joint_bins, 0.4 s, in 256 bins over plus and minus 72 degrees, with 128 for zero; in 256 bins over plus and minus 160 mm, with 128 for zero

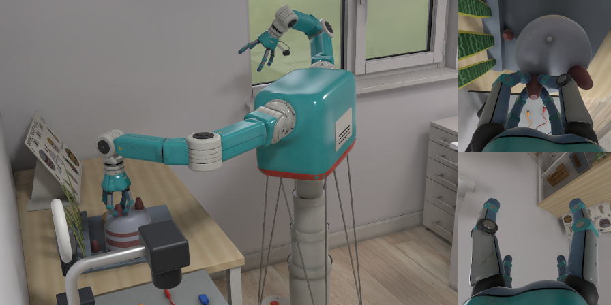R joints 97 91 -35 139 105 -98 29, 328 -278 434, 65 1 -76, 53 72 46, 126, tips 0 -73 123, 72 0 123, 0 72 123, -72 0 123. L joints 15 93 -13 86 92 -89 98, 372 622 157, 1 1 -100, 13 -99 -1, 19, tips 0 16 122, 17 0 122, 0 -17 122, -16 0 122. Torso joints 436. Base. Camera -674 1853 920, 44 -82 -35, -89 -46 -5

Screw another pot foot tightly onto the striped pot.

128 128 128 128 128 128 128 255 128 128 128 128 128 128 128 128 128 128 128 128 128 127 129 128 128 127 56 8 128 128 128 128 128 128 128 128 128 128 128 128 128 128 128 128
